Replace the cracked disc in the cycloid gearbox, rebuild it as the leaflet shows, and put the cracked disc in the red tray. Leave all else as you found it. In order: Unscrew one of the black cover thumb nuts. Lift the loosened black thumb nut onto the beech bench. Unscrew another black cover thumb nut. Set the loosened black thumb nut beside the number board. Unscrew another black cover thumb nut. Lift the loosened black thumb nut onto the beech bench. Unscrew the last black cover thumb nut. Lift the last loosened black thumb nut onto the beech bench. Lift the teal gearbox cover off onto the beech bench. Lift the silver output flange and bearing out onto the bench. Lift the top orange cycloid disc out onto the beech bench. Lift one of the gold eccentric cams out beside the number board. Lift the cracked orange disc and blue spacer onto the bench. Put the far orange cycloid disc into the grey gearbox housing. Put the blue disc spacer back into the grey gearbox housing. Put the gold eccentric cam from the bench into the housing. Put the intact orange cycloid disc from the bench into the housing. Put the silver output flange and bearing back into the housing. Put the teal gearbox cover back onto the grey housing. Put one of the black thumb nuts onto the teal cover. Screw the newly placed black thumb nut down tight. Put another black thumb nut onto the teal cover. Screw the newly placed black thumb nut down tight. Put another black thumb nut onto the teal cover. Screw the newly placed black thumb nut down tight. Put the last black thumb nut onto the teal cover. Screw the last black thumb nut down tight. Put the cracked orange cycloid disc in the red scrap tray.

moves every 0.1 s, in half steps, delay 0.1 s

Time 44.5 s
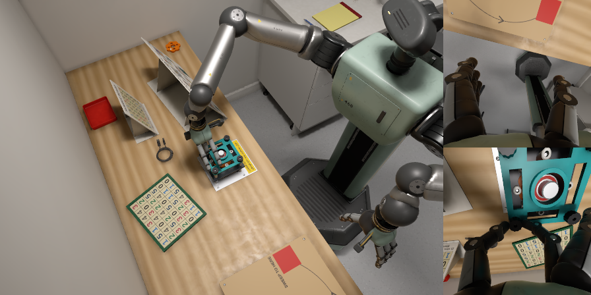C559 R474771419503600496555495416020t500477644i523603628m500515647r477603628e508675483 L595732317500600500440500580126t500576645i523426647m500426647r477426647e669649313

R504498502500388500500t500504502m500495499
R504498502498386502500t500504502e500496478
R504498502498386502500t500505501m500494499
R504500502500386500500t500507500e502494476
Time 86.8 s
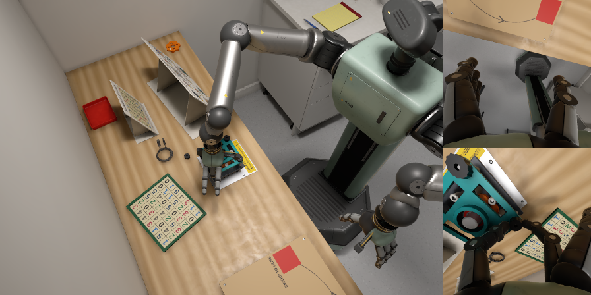C559 R486771395500600495497495400020t500478643i523603628m500516648r477603628e509674465 L595732317500600500440500580126t500576645i523426647m500426647r477426647e669650313

R504498502500388500500e504496480
R504498502500386500500e500508484
R504498504500386500500
R504498504500388500500e504500480
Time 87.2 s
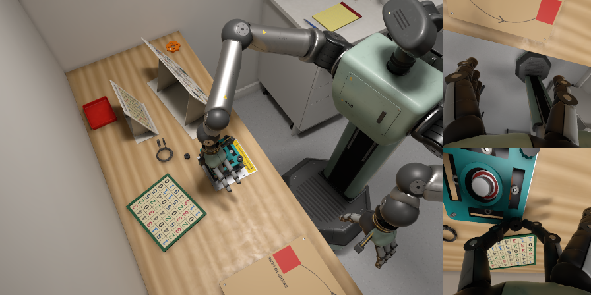C559 R486771395504600497573495432020t500478643i523603628m500516648r477603628e510672463 L595732317500600500440500580126t500576645i523426647m500426647r477426647e669650313

R504498504500388502500e504500480
R502498504498386502500e502504480
R502498504500386500500
R502498504500386500500e506498478
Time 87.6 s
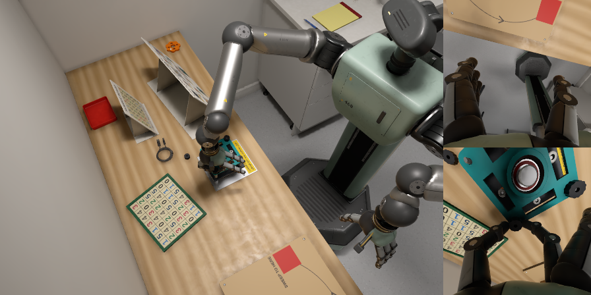C559 R486771395505600501599495509020t500478643i523603628m500515648r477603628e510672460 L595732317500600500440500580126t500576645i523426647m500426647r477426647e669650313

R502498504498386500500e501504484
R502498504498386500500
R502498504498386502500e503496486
R500498502500388502500e503500490
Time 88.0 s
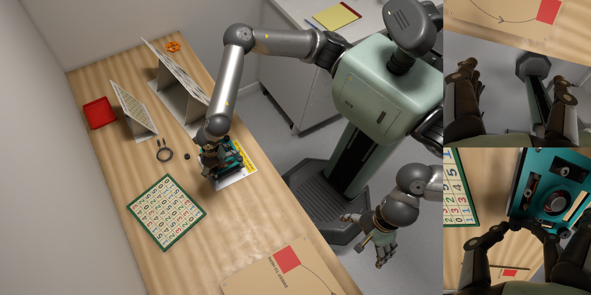C559 R486771396504600505559494581020t500477643i523603628m500515648r477603628e511671457 L595732317500600500440500580126t500576645i523426647m500426647r477426647e669649313

R500498502500388500500e501504494
R500498502498386500500
R500498502498388500500e500500504
R500498502498388502500e495506506
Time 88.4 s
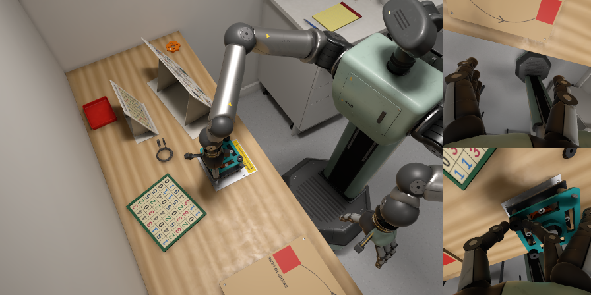C559 R486771396499600506479494598020t500478643i523603628m500516648r477603628e512670457 L595732317500600500440500580126t500576645i523426647m500426647r477426647e669650313

R500500502498386500500e495506508
R500498500500388500500
R502498500500396500500
R502498500500434500500
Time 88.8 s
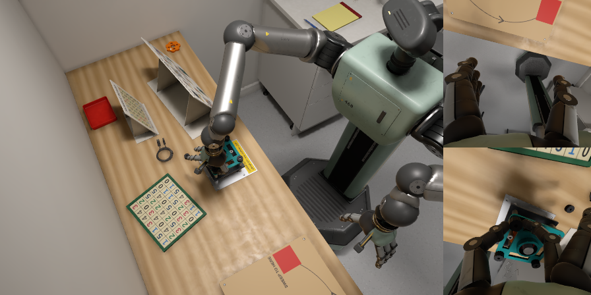C559 R485771396496600503413495549020t500478643i523603628m500516648r477603628e512669459 L595732317500600500440500580126t500576645i523426647m500426647r477426647e669650313

R502498502
hold
R502498502498500500500
hold
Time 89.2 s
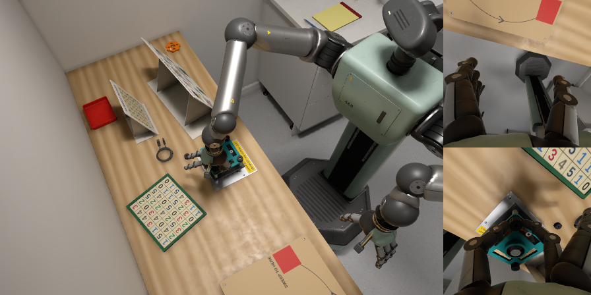C559 R485771395495600502402495522020t500478643i523603628m500516648r477603628e512668459 L595732317500600500440500580126t500576645i523426647m500426647r477426647e669650313

hold
R502486502
R502474502500506500500
R502464500498532500500
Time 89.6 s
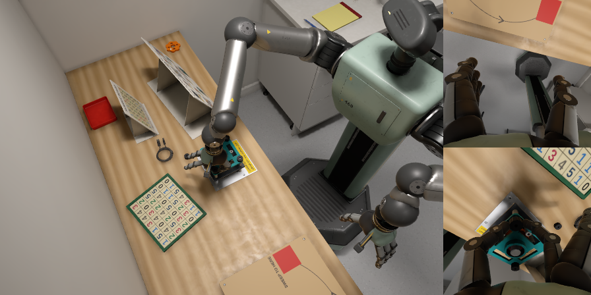C559 R485770396495600501402495521020t500478643i523603628m500516648r477603628e512667460 L595732317500600500440500580126t500576645i523426647m500426647r477426647e669650313

R500458500496562500500
R496454498496582500500
R495454493496590500500
R492458483496594498500
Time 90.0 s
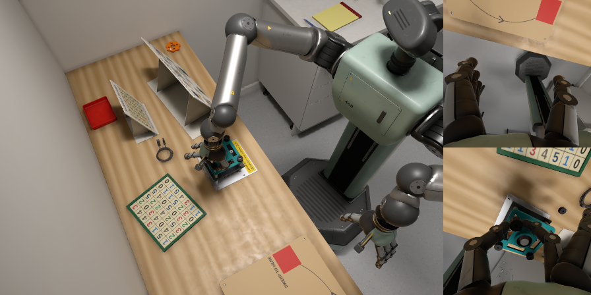C559 R485761395495600501419496558020t500478643i523603628m500516648r477603628e513666462 L595732317500600500440500580126t500576645i523426647m500426647r477426647e669650313

R488464475496596498500
R485484468496594498500e508504457
R483504464496594498500e509510451
R483518468498594498500
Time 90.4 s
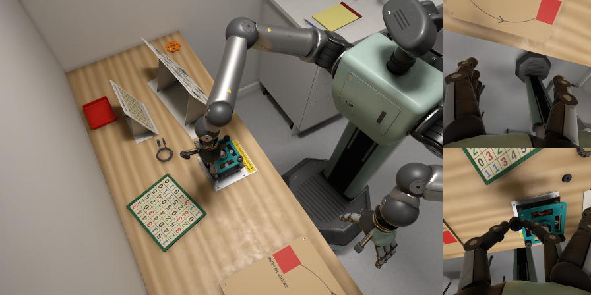C559 R482754390497600500476499597020t500478643i523603628m500516648r477603628e513666457 L595732317500600500440500580126t500576645i523426647m500426647r477426647e669650313

R485530472498594498500e500532460
R488538479496594498500e497532468
R492542483496594498500
R493542487498594498500
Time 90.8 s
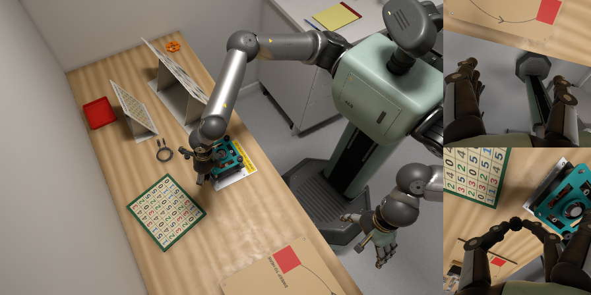C559 R479761383499600499545501589020t500478643i523603628m500516648r477603628e513672448 L595732317500600500440500580126t500576645i523426647m500426647r477426647e669650313

R493544489498596498500e496538478
R495544491498596496500e498534482
R495544491498596496500
R496546496498594496500e496542484
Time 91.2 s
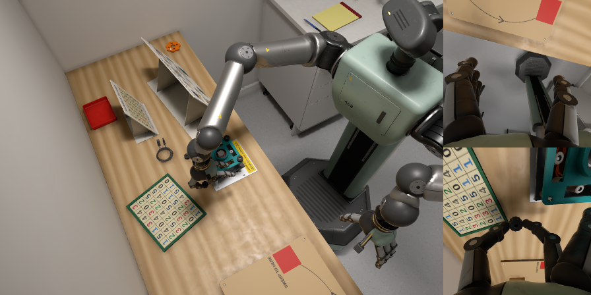C559 R477770380500600498593501538020t500478643i523603628m500516648r477603628e512680445 L595732317500600500440500580126t500576645i523426647m500426647r477426647e669650313

R498548496498596496500e497538486
R498546498498596496500
R500546500500594496500
R500546502501594494500e499544488
